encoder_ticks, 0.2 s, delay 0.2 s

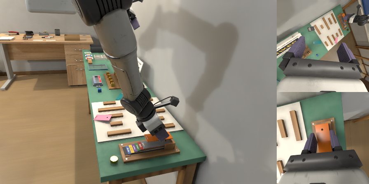R joints 51 76 -117 101 -24 -28 -61, 341 -486 58, 58 0 -81, -1 -100 0, 39. L joints 39 33 -50 141 51 -83 -136, 362 35 372, 29 -61 -74, -67 -68 30, 94. Torso joints 530. Base. Camera 84 -975 465, 29 86 -42, 95 -29 6
2627,2909,715,3203,1774,1733,1349,39,2492,2419,1474,3652,2629,1099,497,94,530,0,0,2048

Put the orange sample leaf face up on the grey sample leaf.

2619,2903,718,3196,1765,1733,1357,29,2492,2419,1474,3652,2629,1099,497,94,530,0,0,2048
